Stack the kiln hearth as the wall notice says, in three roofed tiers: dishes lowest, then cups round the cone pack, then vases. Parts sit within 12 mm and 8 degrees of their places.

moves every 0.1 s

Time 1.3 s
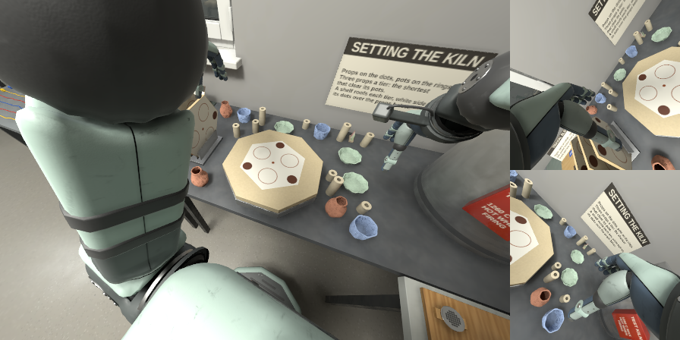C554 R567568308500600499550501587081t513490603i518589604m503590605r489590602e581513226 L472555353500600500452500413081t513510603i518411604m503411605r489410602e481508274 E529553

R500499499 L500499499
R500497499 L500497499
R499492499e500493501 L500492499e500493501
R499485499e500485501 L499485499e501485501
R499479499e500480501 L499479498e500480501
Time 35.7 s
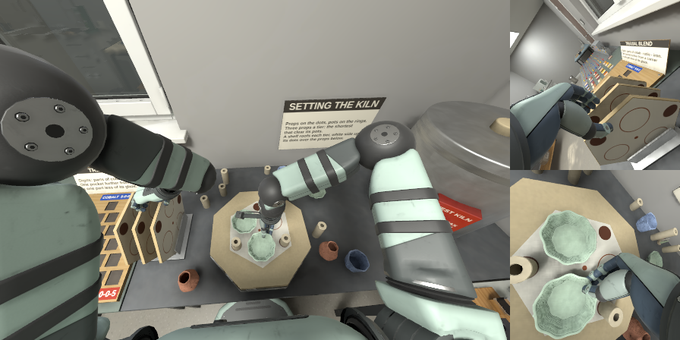C550 R508650306491588453518548586004t512528605i518545606m504545605r490541602e557553306 L425614314478597506597522508040t513487604i518434605m504434605r489434602e458519274 E496549

R508474509500492500500t500492500i500512500m500510500r500517501
R515482518500486500500t501490500i500513499m500512500r500512500
R524492530500478500500t501492500i500511500m500510500r500513500
R531499539500472500500r500508499e530506496
R535503543500468500500t500499500i500503500
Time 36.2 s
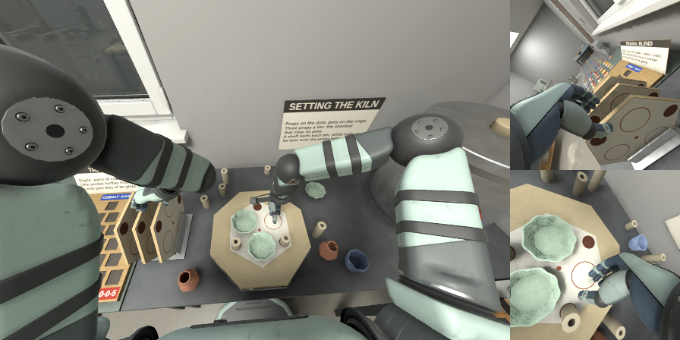C550 R518643318506588452490548587031t513517605i517560606m504560605r489559602e570549303 L425614314478597506597522508040t513487604i518434605m504434605r489434602e458520274 E496549

R536504543500467499500t500501500
R536504543501466499500
R535505542501466500500
R536513542501467500500
R535522542501467500500
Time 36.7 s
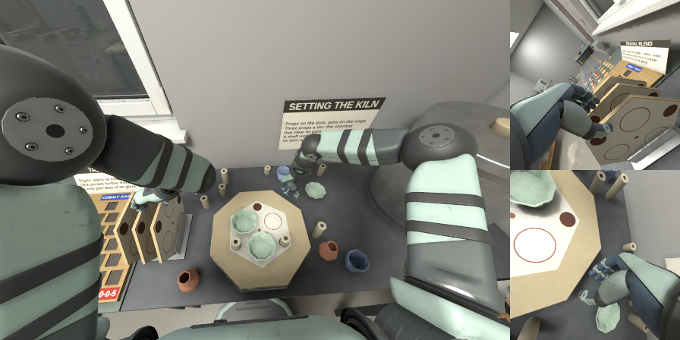C550 R538647342531588464442548566031t513518605i517561606m504561605r489561602e575553302 L425614314478597506597522508040t513487604i518434605m504434605r489434602e458520274 E496549

R534528541501467500500
R533529539501469500500
R530527534501473499500
R526523529501476499500
R519516521501482500500
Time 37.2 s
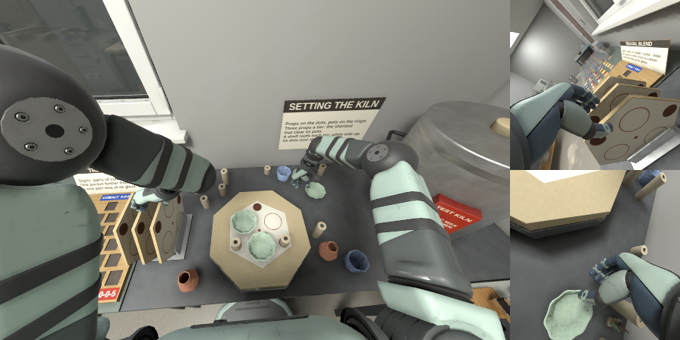C550 R555662362545588485416548527031t513518605i517561606m504561605r489561602e566568308 L425614314478597506597522508040t513487604i518434605m504434605r489434602e458519274 E496549

R512510514501488500500
R506504506
R501500501
R499499499500500500500
hold
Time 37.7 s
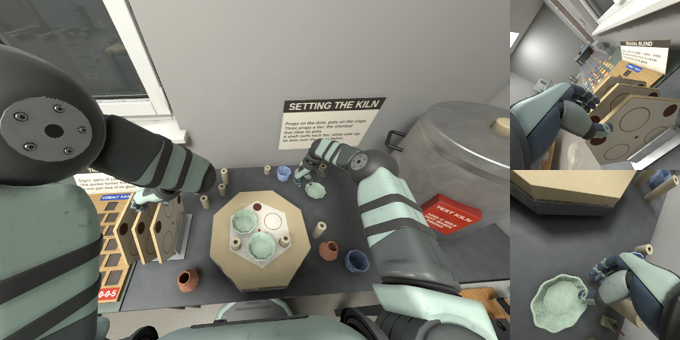C550 R559665367546588490414547517031t513518605i517561606m504561605r489561602e564574310 L425614314478597506597522508040t513487604i518434605m504434605r489434602e458519274 E496549

hold
hold
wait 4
R502507497t500505500i500495500m500496500r500497500
R504514496t500507500i500494500m500495500r500496500
R505516496i500494500m500495500r500496500
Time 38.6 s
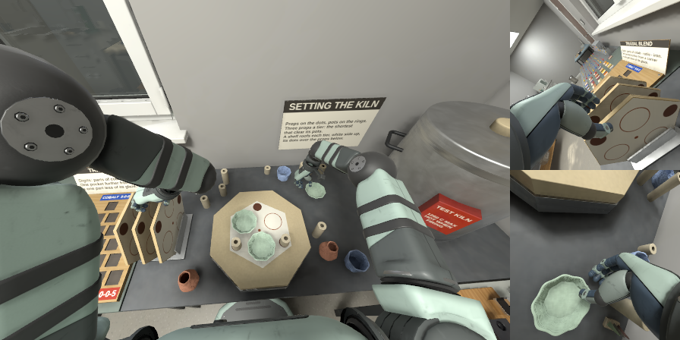C550 R560668366546588490414547518024t513521605i517557606m504558605r489559602e564576310 L425614314478597506597522508040t513487604i518434605m504434605r489434602e458519274 E496549

R504513497t500506500i500494500m500495500r500496500
R503508498t500505500i500494500m500495500r500496500
Rt500506500i500493500m500495500r500496500
R499500498t500506500i500493500m500494500r500496500
Rt499506500i500493500m500494500r500496500
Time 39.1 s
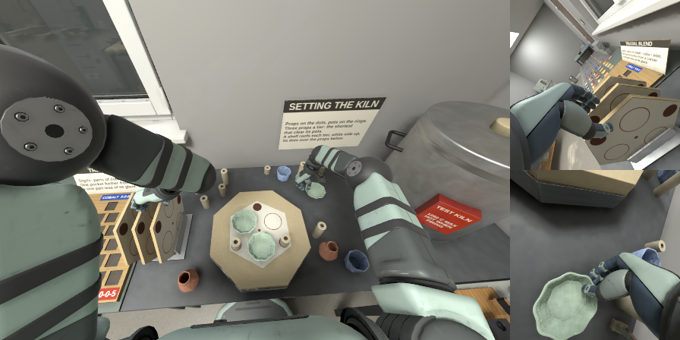C550 R561672366546588490414547518007t513530605i517548606m504550606r489553602e564579310 L425614314478597506597522508040t513487604i518434605m504434605r489434602e458519274 E496549

Rt499506499i500494499m500494499r500496500
Rt500502499m500494499r500496500
Rt500505499i500496499m500499500r500495500
R500497498t501510497i500493498m500500499r500492500
R498486497t501516494i499490496m500499498r500491500
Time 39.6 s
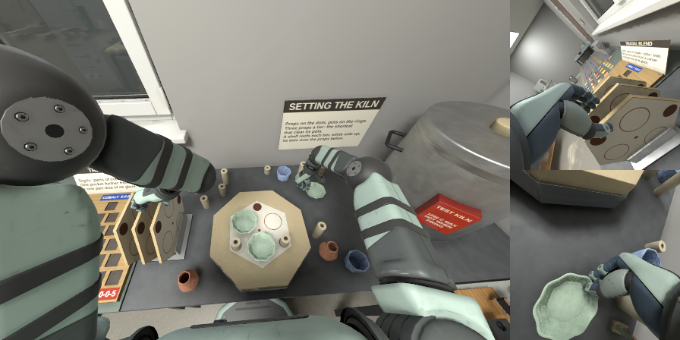C550 R561672366546588490414547517000t513532605i518545606m504545605r489546602e564579309 L425614314478597506597522508040t513487604i518434605m504434605r489434602e458519274 E496549

R493473494500502500500t502517493i499488495m500497498
R481463485500506500500m500496498r501498499
R470460475500509500500r501497499e511462493
R461459470500511500500e510462490
R457462467500512500500m500497499r500498499e505467490
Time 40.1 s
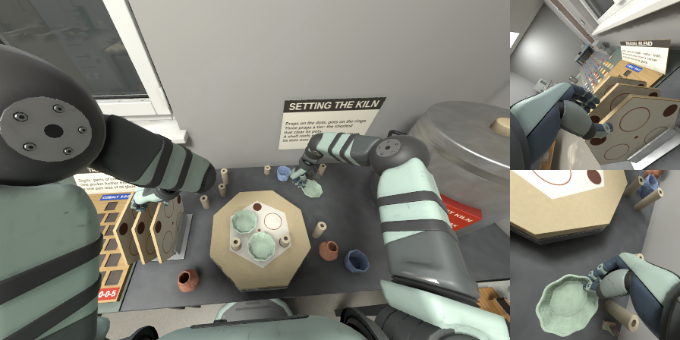C550 R549655357545588485416547528000t513533605i518544606m504545604r490541603e569560306 L425613314478597506597522508040t513487604i518434605m504434605r489434602e458519274 E496549

R453469464500513500500
R451478462499514500500
R448486460499515500500
R448494460499515500500
R452498463500514500500
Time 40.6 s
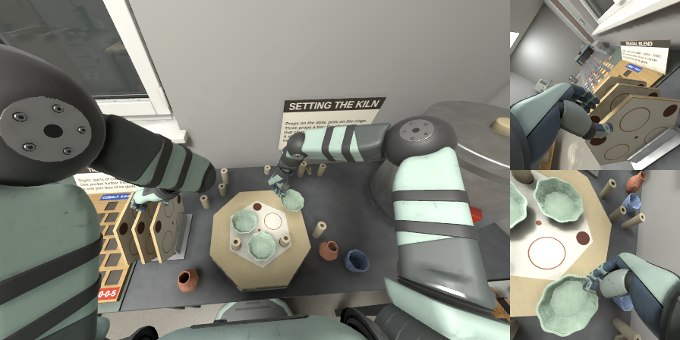C550 R523644337540588474426548548000t513533605i518544606m504545605r489541602e566549304 L425613314478597506597522508040t513487604i518434605m504434605r489434602e458519274 E496549

R459500468500512500500
R471504477499509500500e484506505
R482508485499506501500
R492506493
R498502497500501500500
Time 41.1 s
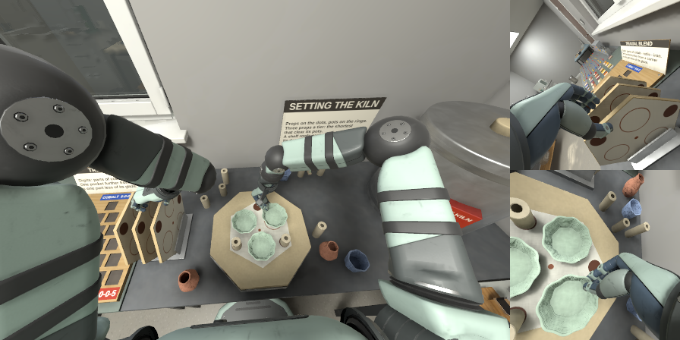C550 R509646326535588468434548558000t513533605i518544606m504545605r489541602e559551305 L425613314478597506597522508040t513487604i518434605m504434605r489434602e458519274 E496549

R500499499
L500499498
R500500499
R500506498
R500513497
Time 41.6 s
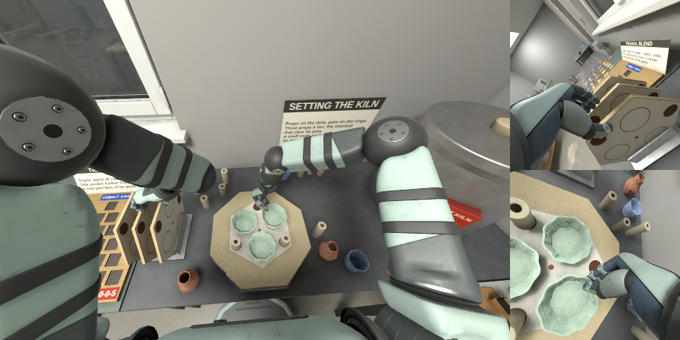C550 R509647326535588468434548558000t513533605i518544606m504545605r489541602e559552306 L425613314478597506597522508040t513487604i518434605m504434605r489434602e458519274 E496549

R500515497
R500513498
R500508498
R500505498
hold
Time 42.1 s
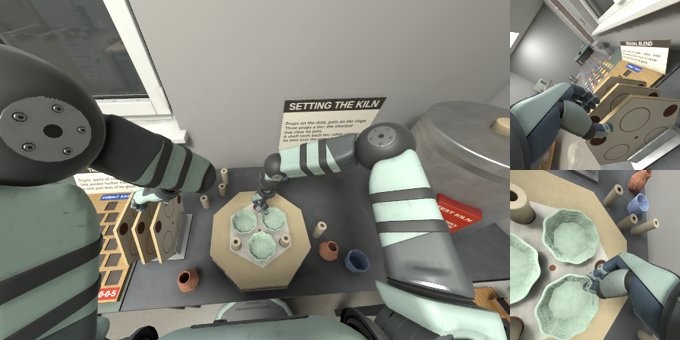C550 R509653326535588468434548558000t513533605i518544606m504545605r489541602e558555307 L425613314478597506597522508040t513487604i518434605m504434605r489434602e458519274 E496549

hold
hold
Rt500508497i499494498m500499499
R500498499t500499500i500499500m500499500r500500501
Ri500501500m500501500r500501500
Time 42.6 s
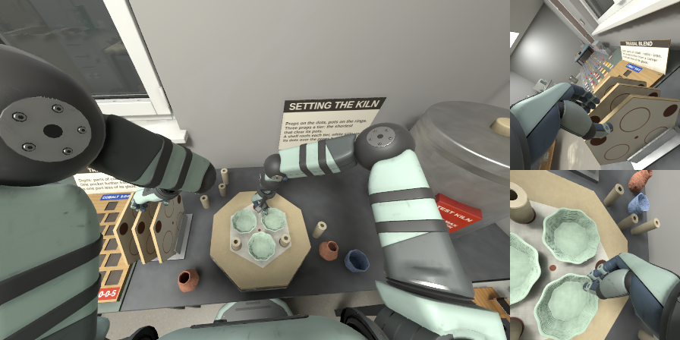C550 R509653326536588468434548558000t513532605i519545606m503545605r489541602e558555307 L425613314478597506597522508040t513487604i518434605m504434605r489434602e458519274 E496549

R500498499m500501500
R500497499t500500499i500501500m500502500r500502499
R500494499t500500499i500503500m500502500r500502500
R500484500t500496499i500508499m500505500r500506500
R500475503501502501500t500492500i500513499m500508501r500508500
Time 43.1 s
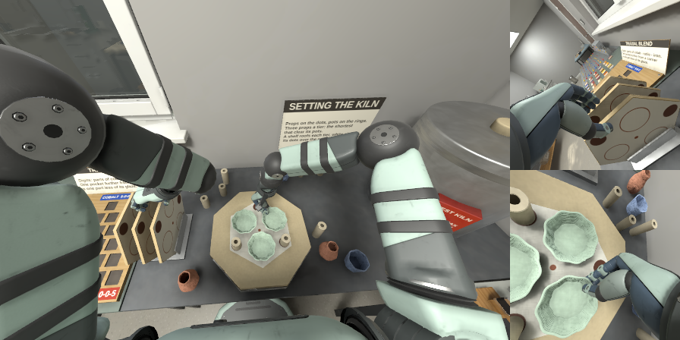C550 R509650326536588468434548558005t513529604i518546607m503548605r489544602e558553306 L425613314478597506597522508040t513487604i518434605m504434605r489434602e458519273 E496549

R501477510502506503500t500490500i500516498m500511501r500511500
R503486519504511505500t500489500i500513499m500512500r500513500
R506498532506518509500t500490500i500510500m500512500r500515500
R507507542507524512500t500489500i499509501m500512500r500514500e520521504
R508511548508527513500t500489500i499510500m500512500r500513500e518525505
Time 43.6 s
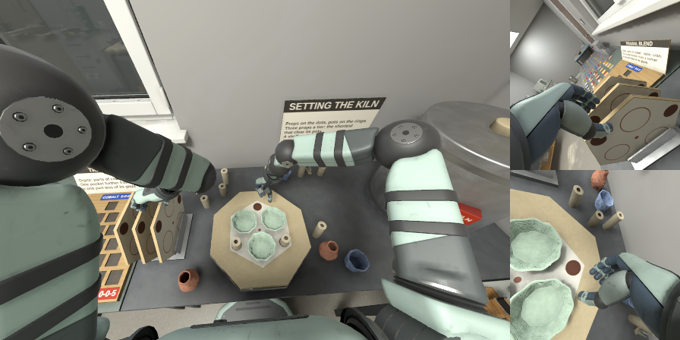C550 R510645339516594469447535577038t513514604i518565605m503566605r489564602e566554306 L425613314478597506597522508040t513487604i518434605m504434605r489434602e458519274 E496549

R508512549508528513500t500488500i500511500m500511500r500512500e513526505
R508512548509529513500t500491500i500508500m500508500r500509500e509527505
R507512547509528514500i500505500m500504500
R507512548509528514500m500501500
R507513548509529514500
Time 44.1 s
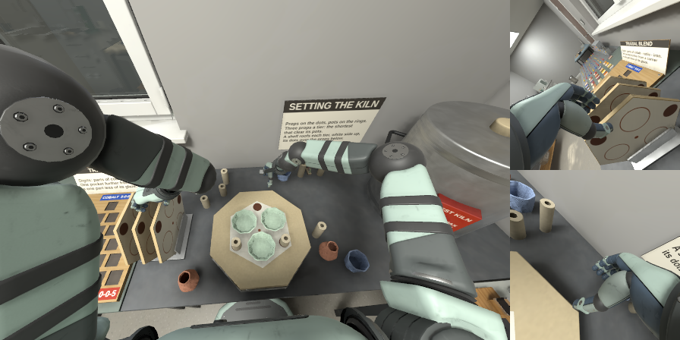C550 R513653367479597485489513599062t513502604i518576605m503577605r489577602e571568308 L425613314478597506597522508040t513487604i518434605m504434605r489434602e458519274 E496549

R505513547509528513500
R505512546509527513500
R504511541508525512500
R502509534507521510500
R501506524505516507500
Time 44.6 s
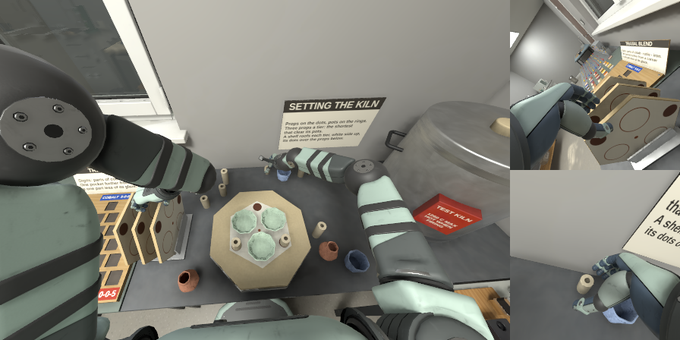C550 R515659391457589514535502594062t513502604i518577605m503577605r489577602e563582309 L425613314478597506597522508040t513487604i518434605m504434605r489434602e458519273 E496549

R501504516504511505500
R500501507
R500500501501502501500
hold
hold
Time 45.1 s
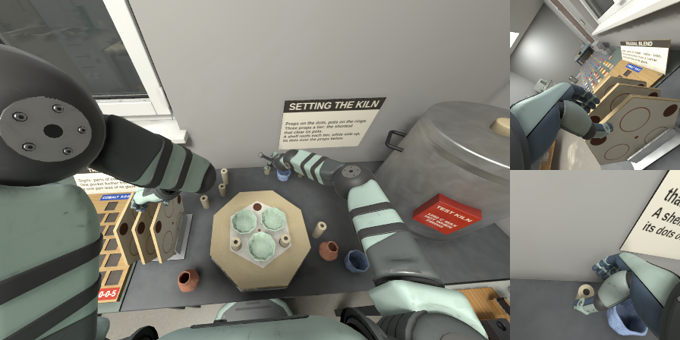C550 R516661396455587522545501590062t513502604i518577605m503577605r489577602e559586310 L425613314478597506597522508040t513487604i518434605m504434605r489434602e458519273 E496549

R500508498t500502500i500498500m500498500r500498500
R500518498t500506500i500494500m500495500r500494500
R500520497t500509500i500491500m500492500r500491500
R499515498t500511500i500490500m500490500r500490500
R500509499t500511500i500489500m500489500r500489500
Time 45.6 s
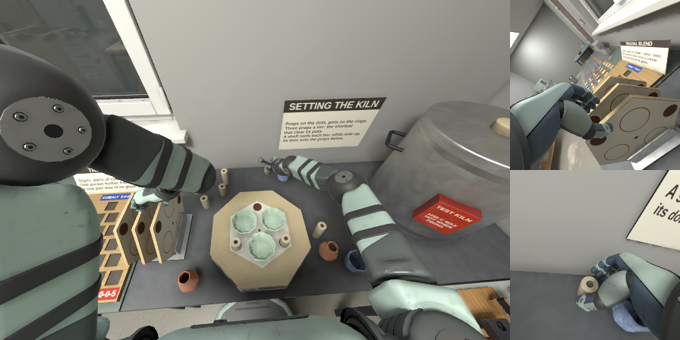C550 R516668396455587522544501590046t513510605i517568605m503569605r489568602e557591309 L425613314478597506597522508040t513487604i518434605m504434605r489434602e458519273 E496549

R500504498t500511500i500489500m500489500r500489500
R500501498t500510500i500490500m500489500
Rt500505500i500495500m500495500r500495500
Rt500500499i500499500m500499500r500495500
R500497498t500507498i500497499m500499499
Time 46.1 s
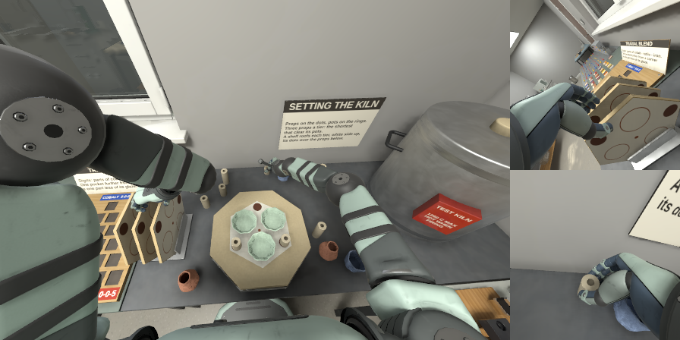C550 R516670396455587522544500590028t513518605i518558606m503559606r489556602e556593309 L425613314478597506597522508040t513487604i518434605m504434605r489434602e458519274 E496549

R499486496500499500500t501513496i500494498m500497498
R499473493500498500500t501515497i500493498m500496498e515483502
R496464480500495500500t501515497i500491498m500494498e528475500
R493461464500492500500t501514497r500498500
R490464451500488500500t501513497
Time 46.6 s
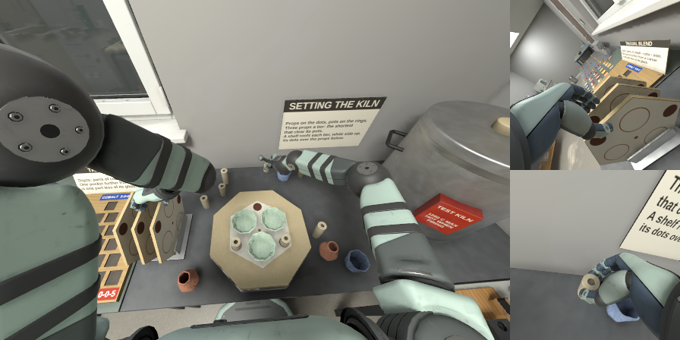C550 R514656387454587519538500593025t513520604i518557605m503559605r489553602e568581308 L425613314478597506597522508040t513487604i518434605m504434605r489434602e458519273 E496549

R488470443500486500500
R486474439499485500500
R485476439499485500500
R485483438500484500500e522487489
R486490437500484500500e520495490
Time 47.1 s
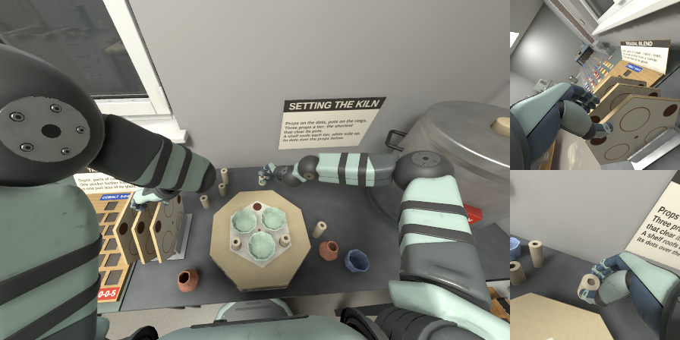C550 R507643356451587506512500599025t513520604i518557605m503559605r489552602e584569302 L425613314478597506597522508040t513487604i518434605m504434605r489434602e458519273 E496549

R487497443499486500500e514501493
R489504453499488500500
R492512470500492500500
R496516485500496500500
R498515493
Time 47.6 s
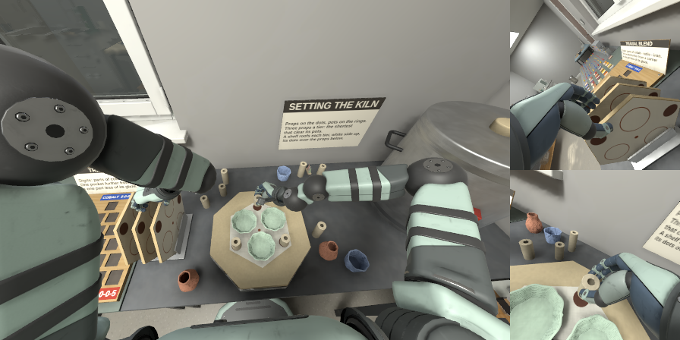C550 R502646335450587497494500600025t513520604i518557605m503558605r489552602e589572300 L425613314478597506597522508040t513487604i518434605m504434605r489434602e458519274 E496549

R499511497
R500505498
hold
hold
hold
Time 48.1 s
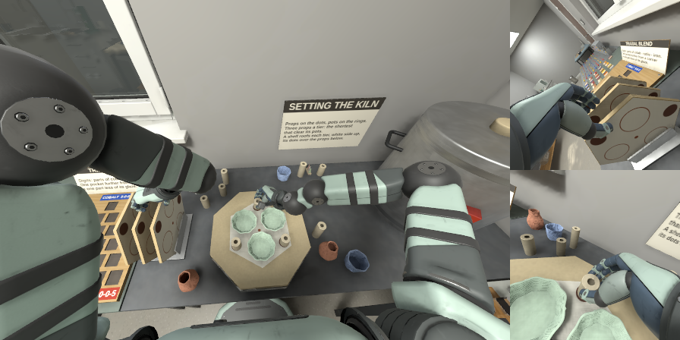C550 R502649334450587496493500600025t513520604i518557605m503558605r489552602e589574301 L425613314478597506597522508040t513487604i518434605m504434605r489434602e458519274 E496549

R498503500504500498500t501510498i499493498m501496499 L500510499t500498500i500502500m500502500r500502500
R497505501507500496500t500503500i500498500m500499500 L500520499t500495500i500505500m500506500r500506500
R498503501505500496500t500499500i500501500m500501500 L499523500499500500500t500491500i500508500m500509500r500509500
R499499500r500501500 L499521500t500489500i500510500m500511500r500510500
R499497499i500501500m500501500r500502500 L499515499t500489500i500511500m500511500r500511500
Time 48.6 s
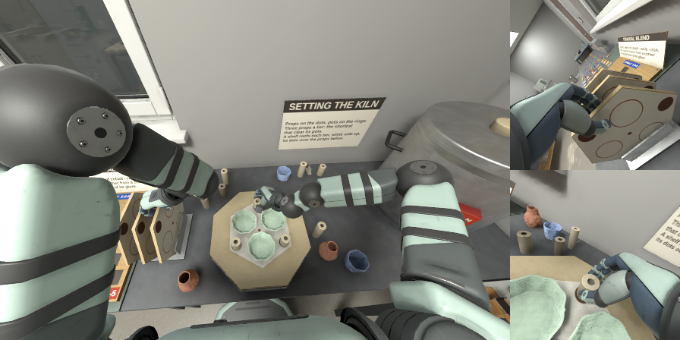C550 R502651335454589502493494600028t513518605i518559606m503560605r489552602e586574302 L425622314477597505597522507024t513479604i518442605m504443606r489443602e459525280 E496549

R499494499t500499500i500501500m500501500 L500507498t500490500i500510500m500506500r500506500
R500488498t500497500i500503500m500503500r500504500 L500502498t500497500i500505500m500506500r500506500
R500484498t500493500i500507500m500506500r500509500 Lt500497500i500504500
R500483499t500491500i500510500m500509500r500514500 Lt500494498i499504499m500503499
R499484499t500490500i500511500m500510500r500512500 Lt502482493i499510496m500505497r500506500
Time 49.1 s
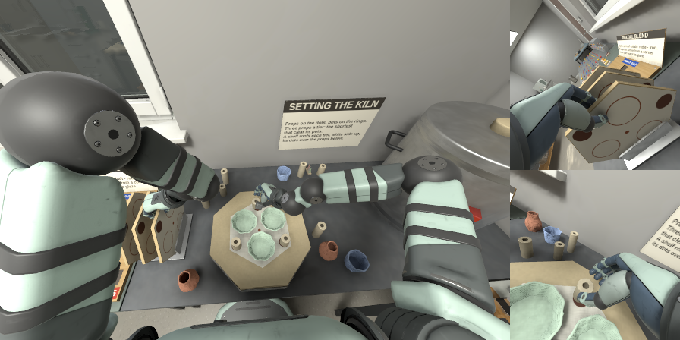C550 R502645335454589502493494600041t513513605i518566606m503566606r489562602e587570301 L425624314477597505597522507007t513471605i518452605m504451606r489451603e459526281 E496549

R499487499r500511500 Lt503473487i499515493m500508496
R499492499r500507500 Lt503476489i499514494r501506497
R500496499t500499500 Lr501508496
Lt502478490
Lt502480491i500512495m501506497r501505498
Lt502482493i501510496m501505498
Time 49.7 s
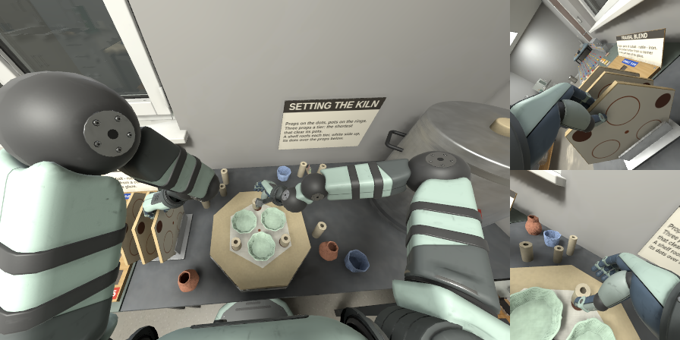C550 R502641335454589502493494600054t513506605i518573606m503573605r489573602e587567301 L425624314478597505597522507004t513469604i516453605m504453605r489453603e459526281 E496549

R500497499t500502500m500498500r500498500 Lt502481492i501511496
R501488498498501501500t500505500i499496500m500495500r500495500 Lt503473486i500515493m500508496r501507497
R504479497495503502500t500505500i499493500 L500498499t503472486i499516493
R509482494490507505500t500505500i500495500m500495500r500495500 L500492499t503471485i498517492m500509496
R515489491484511508500t500504500i500496500m500495500r500495500 L499484499
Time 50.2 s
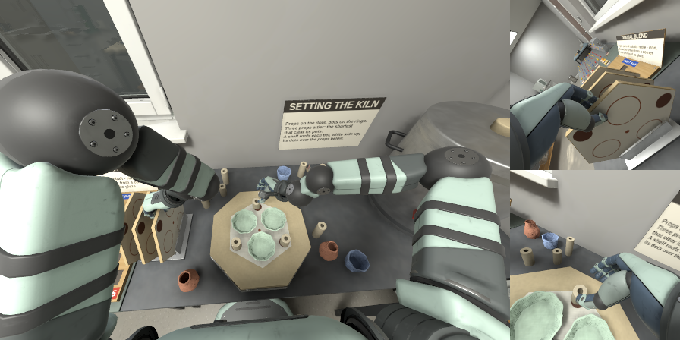C550 R505635333449586496501505600043t513511605i518567606m503567605r489567602e589562298 L425623314478597505597522507004t513469604i519454605m504453605r489453603e459526281 E496549

R522495489478514511500t500504500i500496500e523502485 L499472499
R525498487474516513500t500507499i500495499m500498499e527507482 L501462498500499500500
R527499485472517514500t499500500i500498500m500499500 L503461498500499498500
R527500485472517513500t499500500 L505465499501500495500
R526500486473517513500t500499500 L510470499501500487500
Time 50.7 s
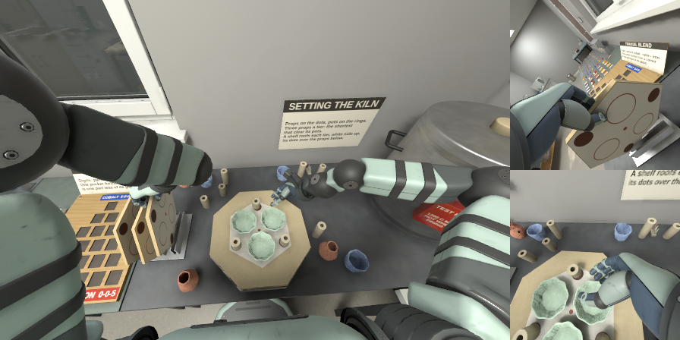C550 R517633326426564478522554581036t512515604i518564606m503564605r489564602e602564288 L427606314484599506598516508003t514469604i516453605m504454605r489456601e456516269 E496549

R525501486473517513500 L515475500501500480500
R525502485472517513500 L519480500502501475500
R525505484472517513500 L521485499502501473500t502470484i500518491r500502499
R525508484473518513500 L521489498502500473500
R524511485473517513500 L521494498502500473500
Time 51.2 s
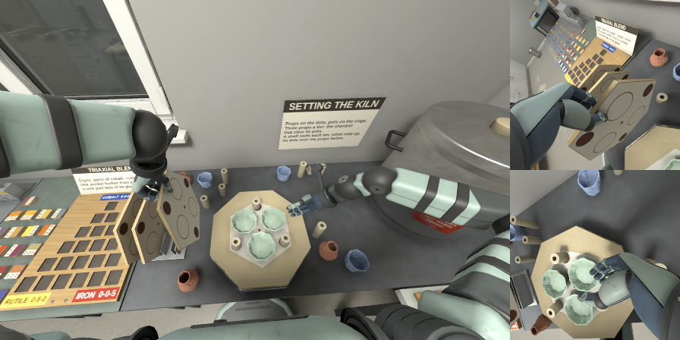C550 R530635319407531481523591535036t513515604i518564606m503564605r489564602e614571275 L439599314530595509595470507003t514470604i518454605m504455605r489456601e436509256 E496549

R523512485475515512500 L522498498502501473500t501470484i499517492m500506497
R520511487478513511500 L522502498502501472500
R514508490484510508500 L522506498502500472500
R509505492490507505500 L522509497502500472500
R504502496495503502500 L523514497503501473500
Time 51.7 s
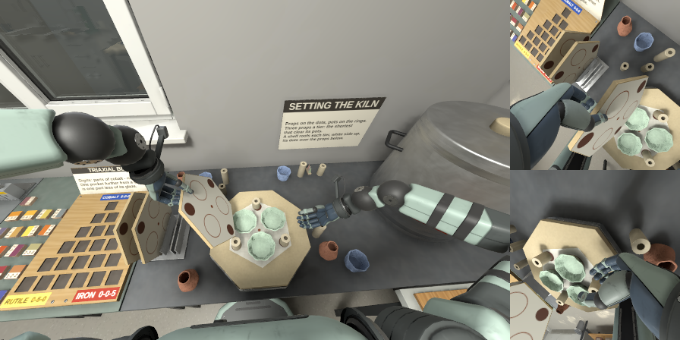C550 R538639314401512493512599501036t513515604i518564606m503564605r489564602e619576265 L454602314572569511569427504003t513470604i514453605m503454605r489457601e410517253 E496549

L524517497503501472500
R499499499500500500500 L524522496502500472500
R499499499 L525526495502500472500
L526531495503500472500t501470484i502518491r501501500
L527533495503500472500
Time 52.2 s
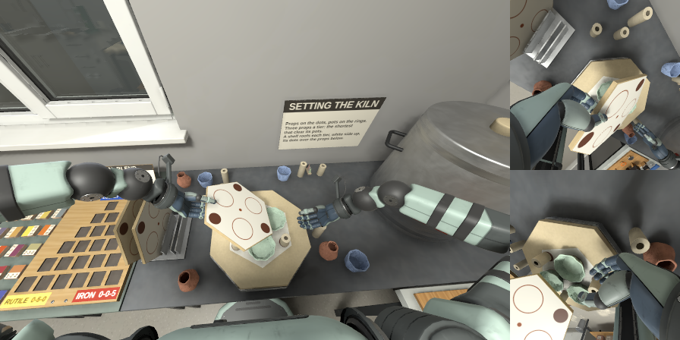C550 R539639314401512494512599500036t513515604i518564606m503564605r489564602e620576265 L469615312596526513526403501004t513469604i516453605m503453605r489456602e390538260 E496549

L526533495502500474500
L524532496502500477500i500517492
L520527496502500480500
L516521496502500484500
L512514497502500488500
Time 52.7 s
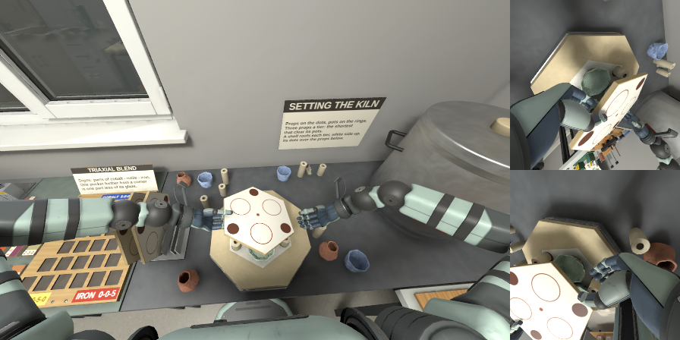C550 R538639314401512493512599500036t513515604i518564606m503564605r489564602e620576265 L480629311599492514493400498004t513469604i515452605m503453605r490455602e386560271 E496549

L508508497501501492500i501519491m501509496
L504502497501500495500
L502499498
L501498498500500497500i500518492
L500498498500501497500
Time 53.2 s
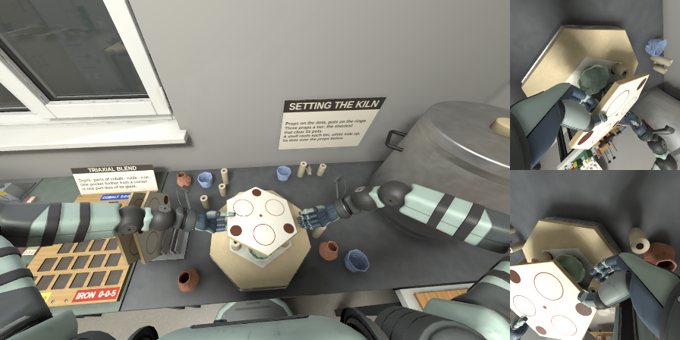C550 R538639314401512493512599500036t513515604i518564606m503564605r489564602e620576265 L481631311598488513488401498004t513469604i516452605m503453605r490455602e386564273 E496549

hold
L500498499500500497500
hold
hold
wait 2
L500498498
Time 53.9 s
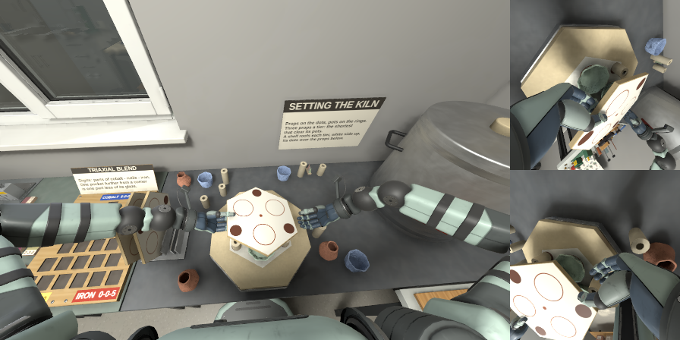C550 R538639314401512493512599500036t513515604i518564606m503564605r489564602e620576265 L481631311598487513487401498004t513469604i516452605m503453605r490455602e386564273 E496549

hold
hold
hold
R493500501497498500500t500503501i500495500m500496500r500496500
R487501504494497499500t500505501i500494500m500495500r500495500
R482501505493496499500t500505500i500493500m500495500r500495500
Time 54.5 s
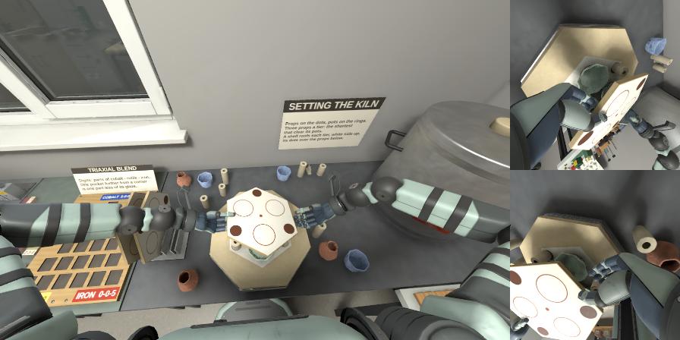C550 R535639315401512490512599495028t513518605i518559606m503560605r489560602e617576270 L481631311598487513487401498004t513469604i516452605m503453605r490455602e386564273 E496549

R482499503493496499500t500506500i500493500m500495500r500495500
R484498500t500506500i500493500m500495500r500495500
R488497497t500505500i500493500m500494500r500495500
R492498496500500500500t500505500i500493500m500494500r500495500
Rt500506500i500493500m500494500r500495500 L500497498
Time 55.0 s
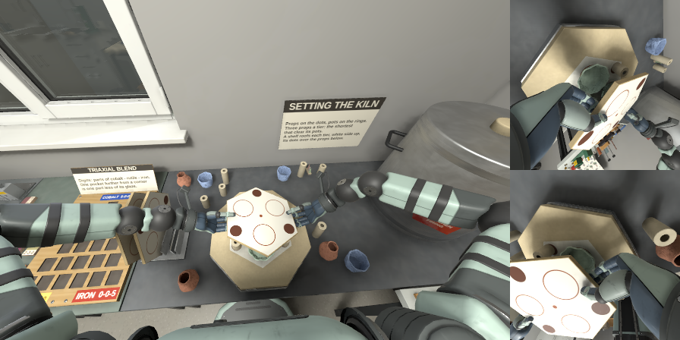C550 R528639315402512486513599490012t513526605i518549606m503552606r489553602e613575277 L481631310598487513487401498004t513469604i516452605m503453605r490455602e386564273 E496549

R499499499t500506500i500493500m500494500r500495500 Lt500470484m501508497
Ri500494499m500494499r500495500
R499499499t500501499i500497499m500494500r500494500 L500498499501500497500
Rt500505499i500496499m500499500r500494500
Rt501512497i500493498m500499499r500492500
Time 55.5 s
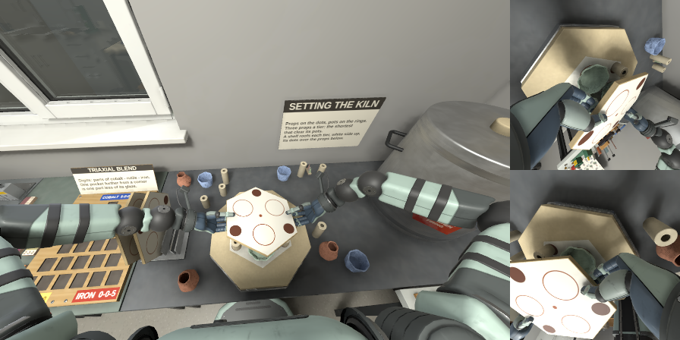C550 R528639315402512486513599490007t513526605i518545606m503546606r489546603e613574277 L481631310598486513486401497004t513469604i516452605m503452605r490455602e386565273 E496549

Rt501518495i499491497m501498498r501498499 L501498499500500498500
Rt502521493i499489496m501497498r501496498
Rr501495498
Rr501496498 L501499498500500500500t499477489i501515494m501506498r500502499
R499500498t501519493r501496498 L500500498500500501500t499492497i501505498m500502499r500501500
R500500498501500499500r501495498 L500501498500501502500t500501500i499500500m500499500r500499500
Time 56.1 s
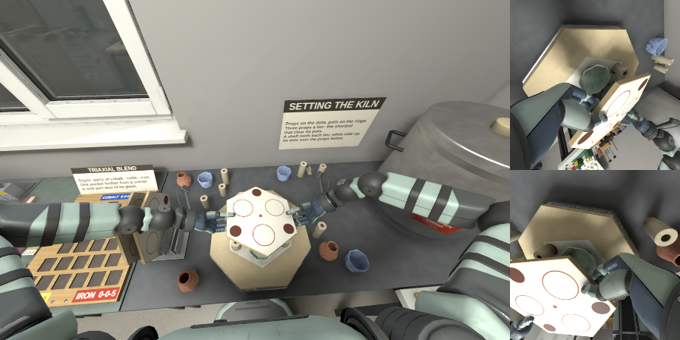C550 R528639315402512486513599490005t513528605i519545606m504546605r489547603e613575277 L481631310598488513488401498005t513470604i519453605m504453605r490455602e386564273 E496549

R500501497502501497500 L500504498500501504500i497499500
R500501496503501496500 L499506498499502507500i499499500m500498500r500499500
R499501495504501495500t502518493i498488495 L498508497499502510500t500501500i499499500r500499500
R499501495504502494500 L498509497499502513500t500503500i499498500m500497500r500497500
R499502495504502494500 L497510498498502514500t500506500i500495500m500494500r500491500
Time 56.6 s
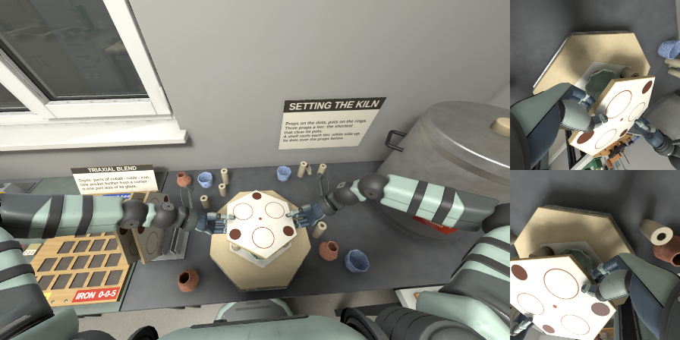C550 R529641314403519489520598495005t514529605i519546606m504546605r489545603e614574276 L480635310599504510504400499011t513472604i516447605m503449605r489451603e390559276 E496549

R500503496504501495500e499503500 L496510499498502514500i501494499m500494499r500491499
R500504497504501495500 L496509500499502513500t500504500i501496499m500496499r501492498
R501505497503502495500 L496508500499502512500i501499499
R501504498503501497500 L495506500499501510500i502502499
R501503498502501498500 L496504500499500508500m501503499r500501500
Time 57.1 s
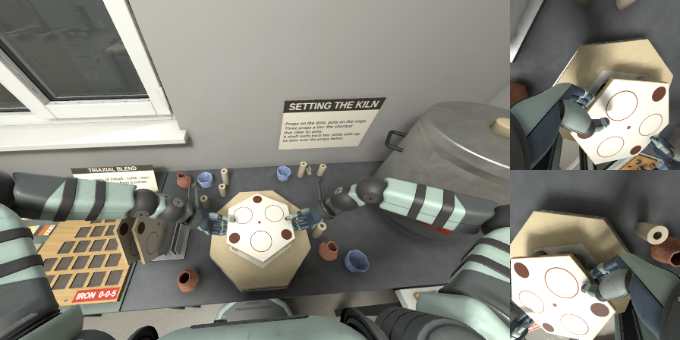C550 R528644313404528493528596501005t514529605i519546606m504546605r489545603e614575275 L478641310596526506526403501025t513477604i517439605m503440605r490440601e398552281 E496549

R500502498 L497503499i501504500
R500502498t500518494i497487495r501495497 L498502499i500505500m500504499r499503500
Lm500505499r499503500
L499499499i500505499r499503500
Li500505499m500505499
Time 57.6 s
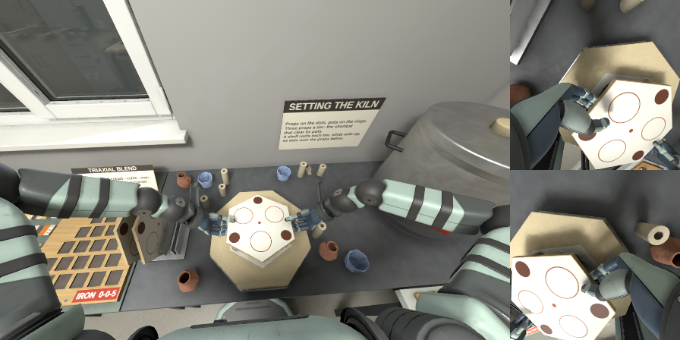C550 R529645312404529494529596501005t514529605i517547607m504546605r489545602e614575276 L478643310595529506529404502023t513477604i518441605m504443605r489443602e400551282 E496549

L500498498500501501500
Li499505500m500504500
L499499499500500500500
Rt499513496i500489496m500498499r501497499
R500500499500499499500t500504499i500496499m500499500r500499500 L499502498500499500500
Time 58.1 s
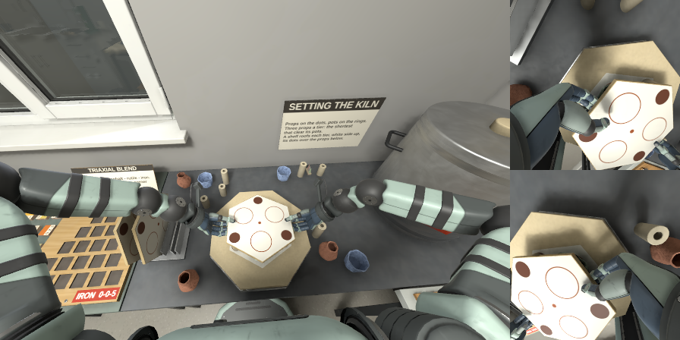C550 R529645312404529494529596501005t514529605i517547607m504546605r490545602e614575275 L478643310595530505530405502021t513477604i518443606m503445606r489444602e400551282 E496549

R500502500500498499500t500499500i499500500m500501500r500501500 L500506497500498500500m500503499
R500504500500498500500i499501500 L500509496
R499504499t500499500r500500499 L500509497r501500501
R499503499i500501500m500501500r500500499 L500507498i500503498m500503498
R500502499t500497499i500503499m500503499r500501499 L499505498
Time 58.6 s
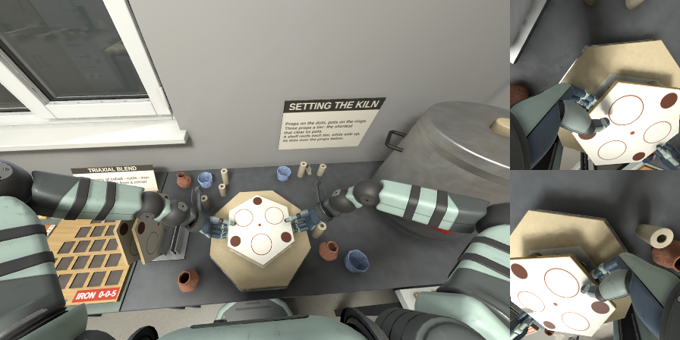C550 R529647313405529492529596501009t514527605i517549607m504549606r489549603e613576277 L478647309595530507530405503019t513477604i518445605m503445605r490443602e400554284 E496549

R501501499t500495499i500510499m500507499r500507499 L498503499i500501499r500501500
R502500499t499494500i500511498m500509499r500508498 L497501499i500498500m500499500
R505499499t499497500i500506499m500506500r501508498 L495500499i500498501m500498501
R508499500i500500499m500501500r501503500 L492499498m500497501
R513498501r500500501 L487498498e488502490
